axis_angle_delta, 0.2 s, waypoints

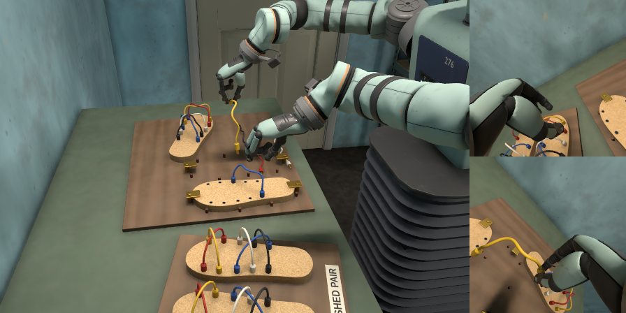R 555 -131 201, -1 -4 -100, 100 -7 -1, 1, tips 13 30 104, 13 48 105, 6 38 53. L 528 136 207, 25 -19 -95, -95 -25 -20, 15, tips 12 -20 104, 13 -59 105, 5 -37 62. Base. Camera 650 758 632, -10 -82 -56, -99 12 0

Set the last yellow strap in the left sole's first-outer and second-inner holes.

right position: 3.1 6.3 1.2; rotation: 0.98 -0.11 -0.18 8.1; gripper: 0.0; thumb: 0.2 1.4 -0.5; index: 0.2 -1.5 -0.6; middle: 0.0 -0.1 0.1
left position: 2.0 -1.2 0.0; rotation: -0.83 0.18 -0.53 0.6; gripper: 1.5; thumb: 0.0 0.0 0.0; index: 0.0 0.0 0.0; middle: 0.0 0.0 0.0
base: 0.0 0.0 -0.1
